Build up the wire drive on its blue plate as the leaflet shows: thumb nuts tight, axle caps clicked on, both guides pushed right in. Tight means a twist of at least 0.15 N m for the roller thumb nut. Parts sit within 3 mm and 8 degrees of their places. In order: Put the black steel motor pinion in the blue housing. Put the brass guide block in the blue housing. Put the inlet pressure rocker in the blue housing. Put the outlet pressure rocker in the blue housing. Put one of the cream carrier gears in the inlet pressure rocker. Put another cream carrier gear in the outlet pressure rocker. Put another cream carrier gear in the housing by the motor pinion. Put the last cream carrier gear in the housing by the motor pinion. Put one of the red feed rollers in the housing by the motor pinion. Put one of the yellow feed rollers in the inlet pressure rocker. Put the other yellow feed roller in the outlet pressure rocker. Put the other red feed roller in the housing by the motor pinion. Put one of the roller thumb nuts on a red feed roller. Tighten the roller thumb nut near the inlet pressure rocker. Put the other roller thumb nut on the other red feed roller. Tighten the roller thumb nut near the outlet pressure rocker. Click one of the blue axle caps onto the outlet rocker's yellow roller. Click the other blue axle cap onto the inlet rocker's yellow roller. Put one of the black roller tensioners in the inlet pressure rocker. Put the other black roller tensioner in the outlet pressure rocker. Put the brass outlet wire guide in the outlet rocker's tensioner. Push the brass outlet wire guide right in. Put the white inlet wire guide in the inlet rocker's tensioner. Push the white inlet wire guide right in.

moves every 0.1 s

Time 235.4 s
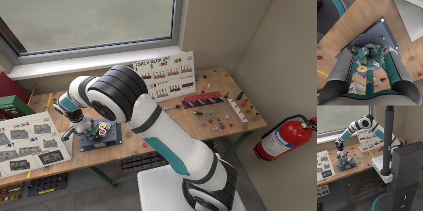C553 R408682344500600500479500598018t500482646i516495646m510514646r490514646l483495646e481559304

R501498498500500501500
hold
hold
R501498499500506500500t500518489i477507485m485482485r516480484l525505484
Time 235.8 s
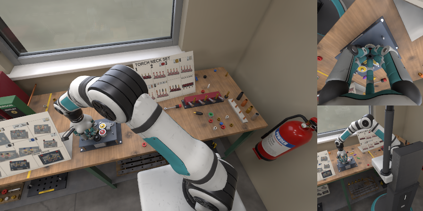C553 R408682344500600500480500598018t500482646i516495646m510514646r490514646l483495646e481559304

R501498499500513500500t500520488i473508482m483479482r518477481l528506481
R501498499501516500500t500521487i473508481r518477480l529506480
R501498499501516500500m482478481
R501498498500516500500
